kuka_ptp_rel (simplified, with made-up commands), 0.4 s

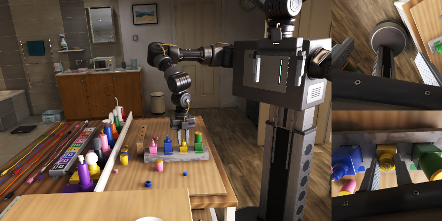R joints 99 27 -121 121 -62 -6 -69, 427 -201 91, 0 0 -100, -93 36 1, 26. L joints 153 32 -118 127 -65 46 -164, 380 220 433, 0 0 -100, 23 -97 0, 110. Torso joints 764. Base. Camera 1038 647 580, -50 -81 -30, -84 54 -5

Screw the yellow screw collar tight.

R: PTP_REL {A1 -1.44, A2 0.79, A3 2.01, A4 0.12, A5 -1.72, A6 -0.84, A7 47.14}
R: GRIP(16.0)
L: PTP_REL {A1 -0.10, A2 -0.05, A3 0.05, A4 0.09, A5 0.09, A6 -0.12, A7 0.18}
SET_torso({t1 0.9})
